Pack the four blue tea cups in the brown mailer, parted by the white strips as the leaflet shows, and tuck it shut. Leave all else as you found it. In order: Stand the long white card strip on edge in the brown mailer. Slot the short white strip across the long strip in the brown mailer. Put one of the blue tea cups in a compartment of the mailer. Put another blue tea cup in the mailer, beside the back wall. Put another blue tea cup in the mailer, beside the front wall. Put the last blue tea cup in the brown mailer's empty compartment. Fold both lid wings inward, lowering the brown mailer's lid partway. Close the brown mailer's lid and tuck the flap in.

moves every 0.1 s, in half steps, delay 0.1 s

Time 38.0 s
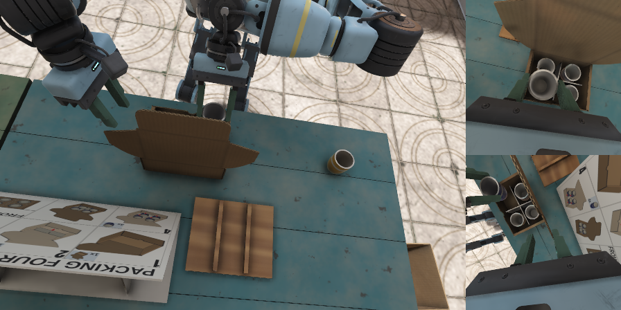C564 R463612316526596491474498403036e428593388 L508636334495581442400500507054e587586353

R484514490502478506500
R493508495
hold
hold
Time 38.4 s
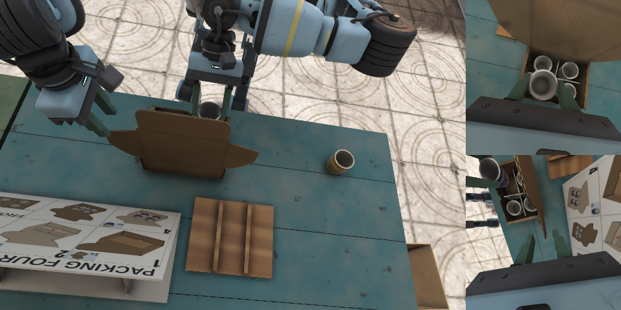C564 R460614314524597498492500400036e436591385 L507636335495581441400500508054e585586353

hold
hold
L502518499
L502540499500502500500
L502560499
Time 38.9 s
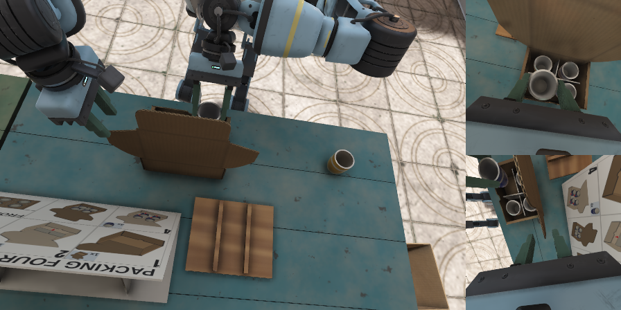C564 R460614314524597498492500400036e436591385 L507638335495581442400500508054e585587353

L502570499e499534490
L500566500e494530492
L501554502e495528494
L501538502e496522495
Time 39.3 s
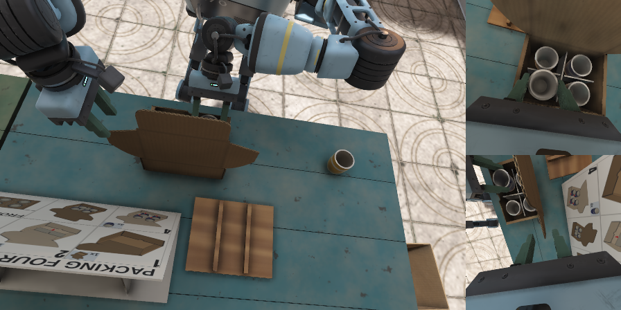C564 R460614314524597498492500400036e436591385 L507652335495581441400500508054e584594351

R500500500 L500522500e496510498
L500510500
L500504500500500500510
L500500500500500500505
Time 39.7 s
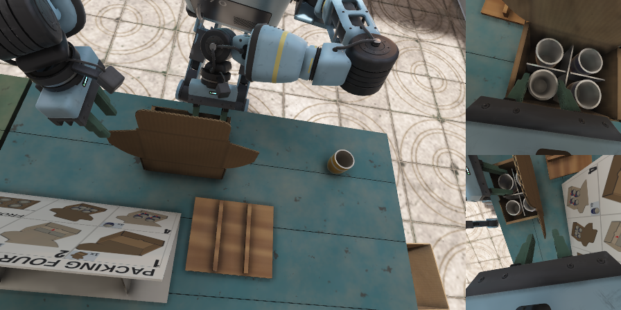C564 R460614314524597498492500400036e436591385 L507658335495581441400500508054e584597350

hold
hold
L500496500
L500478500
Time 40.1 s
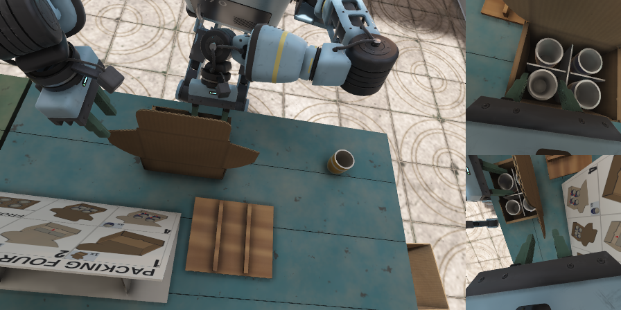C564 R460614314524597498492500400036e436591385 L507658335495581441400500508059e584597350

L500456500
L502436499502504499500
L505424496503510497477e523456512
L515422487505528493500
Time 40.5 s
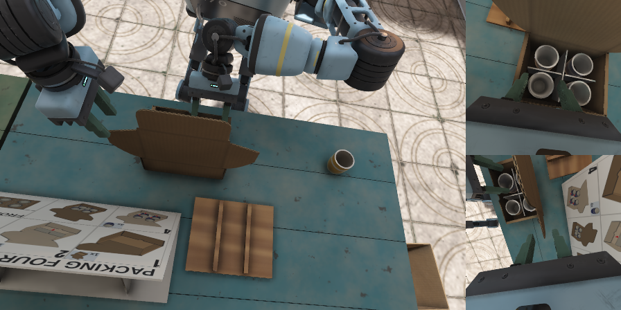C564 R460614314524597498492500400036e436591385 L507649335494581442400500510059e585593351

L524424479508546491500
L529426470511558488500
L531428466511562485500
L530430461511564485500
